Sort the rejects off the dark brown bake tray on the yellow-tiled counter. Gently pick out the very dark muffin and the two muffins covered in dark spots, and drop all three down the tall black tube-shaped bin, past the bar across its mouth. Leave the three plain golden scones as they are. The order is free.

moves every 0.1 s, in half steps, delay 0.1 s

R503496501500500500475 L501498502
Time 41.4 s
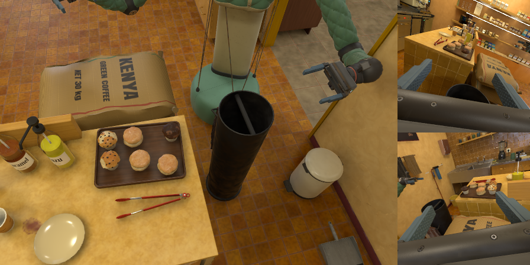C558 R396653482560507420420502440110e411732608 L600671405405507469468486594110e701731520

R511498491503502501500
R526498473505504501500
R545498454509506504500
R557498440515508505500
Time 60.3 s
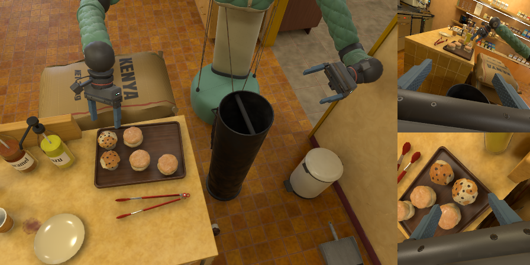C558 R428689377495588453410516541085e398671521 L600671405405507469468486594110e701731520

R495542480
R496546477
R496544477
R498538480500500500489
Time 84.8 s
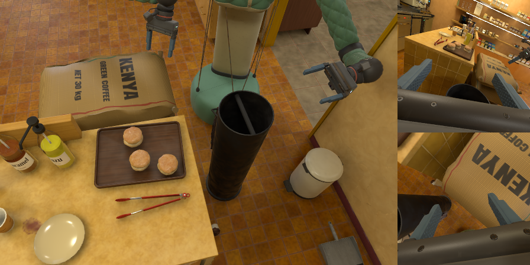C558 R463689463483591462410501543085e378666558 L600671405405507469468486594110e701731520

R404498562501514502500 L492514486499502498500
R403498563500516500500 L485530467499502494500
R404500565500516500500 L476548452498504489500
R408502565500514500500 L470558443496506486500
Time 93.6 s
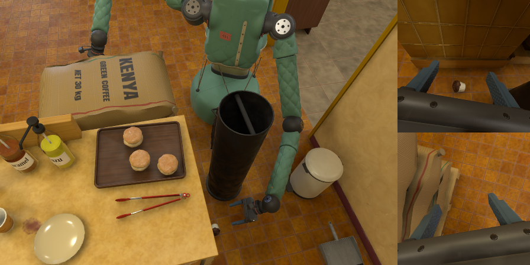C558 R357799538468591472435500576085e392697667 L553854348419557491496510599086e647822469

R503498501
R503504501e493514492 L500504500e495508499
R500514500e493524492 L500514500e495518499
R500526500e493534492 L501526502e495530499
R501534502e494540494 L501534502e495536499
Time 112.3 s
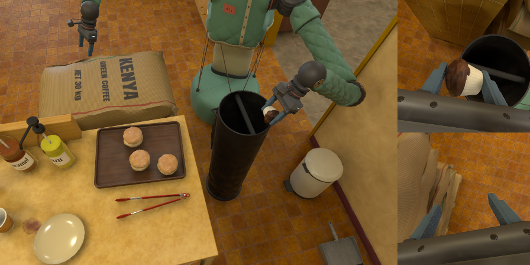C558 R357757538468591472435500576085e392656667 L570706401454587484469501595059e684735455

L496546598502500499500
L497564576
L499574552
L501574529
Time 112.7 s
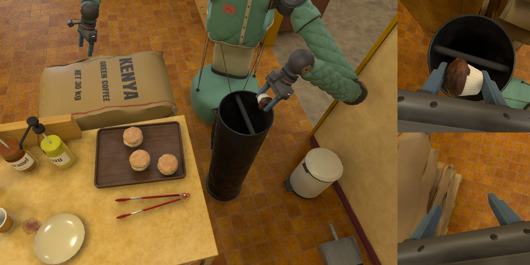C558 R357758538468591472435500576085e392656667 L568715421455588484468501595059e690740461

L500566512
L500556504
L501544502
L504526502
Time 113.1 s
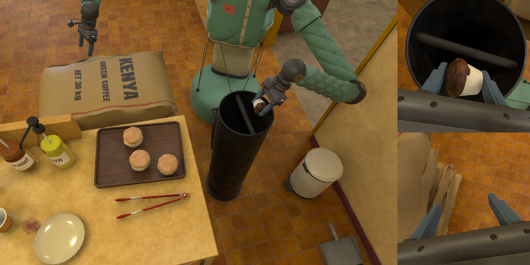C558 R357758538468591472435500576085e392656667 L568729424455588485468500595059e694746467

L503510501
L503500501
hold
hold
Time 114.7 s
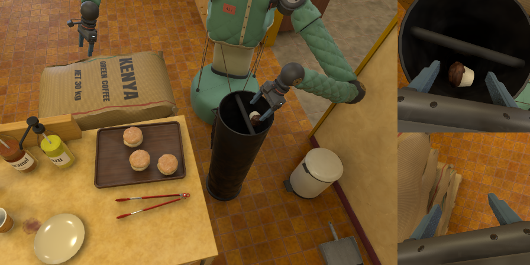C558 R357758538468591472435500576085e392656667 L569733425455588485468500595085e695748469

hold
hold
hold
hold
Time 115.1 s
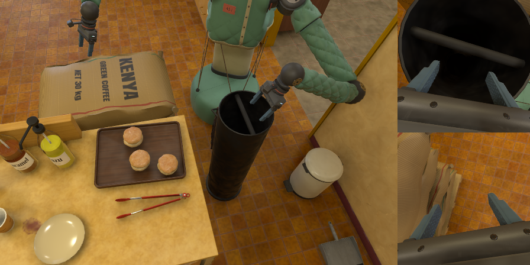C558 R357758538468591473435500576085e392656667 L569733425455588485468500595085e695748469

L505476501
L508450502
L513428502
L517420501
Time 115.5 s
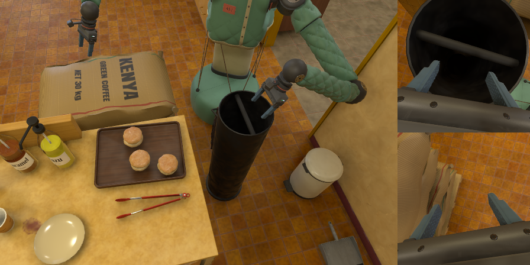C558 R357758538468591473435500576085e392656667 L569727425455588485468500595085e695746468

L520416495
L522420489
L520432486e497460479
L519440484e512446486
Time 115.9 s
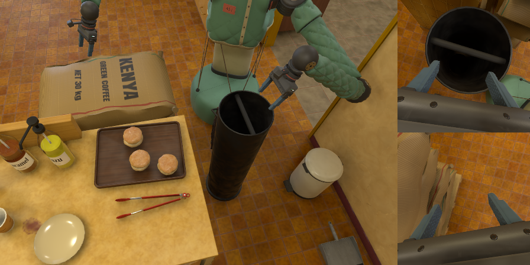C558 R357758538468591473435500576085e392656667 L573710423455588485469500595085e694738463

L519448484e514448489
L516456488
L509478495
hold
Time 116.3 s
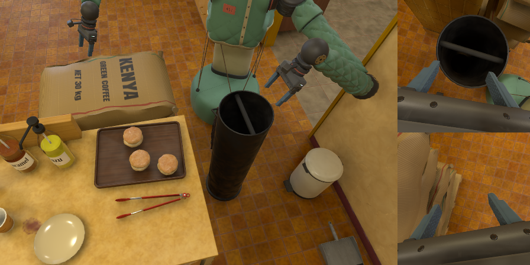C558 R357758538468591472435500576085e392656667 L576701420455588485468500595085e696728461

L503498501
hold
hold
hold
hold
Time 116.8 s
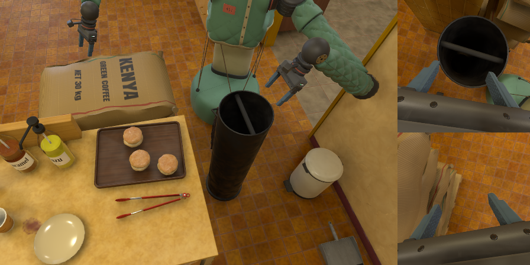C558 R357758538468591472435500576085e392656667 L576701420455588485468500595085e696728460

hold
hold
hold
hold
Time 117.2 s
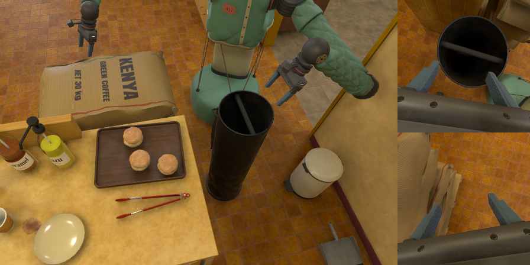C558 R357758538468591472435500576085e392656667 L576701420455588485468500595085e696728460

hold
hold
hold
hold
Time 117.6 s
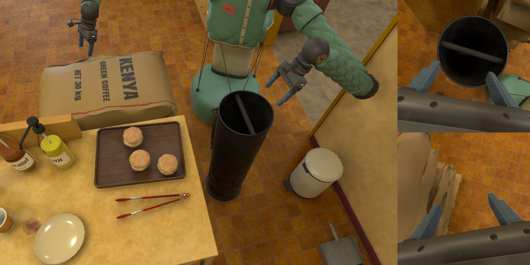C558 R357758538468591472435500576085e392656667 L576701420455588485468500595085e696728460

done
